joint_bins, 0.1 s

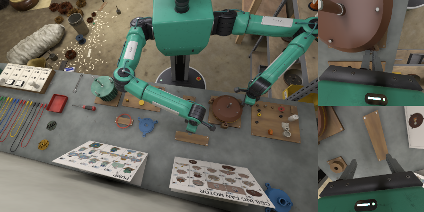R joints 101 8 -103 76 -77 82 -2, 632 46 934, 0 0 -100, 93 -36 0, 80. L joints 104 74 -115 121 -93 78 -65, 462 381 855, 0 -1 -100, -93 36 -1, 8. Torso joints 561. Base. Camera 864 -38 1810, -38 -11 -92, -2 99 -12

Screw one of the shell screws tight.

128 128 128 128 128 128 128 186 131 128 124 128 129 127 167 53 129 128 128 128
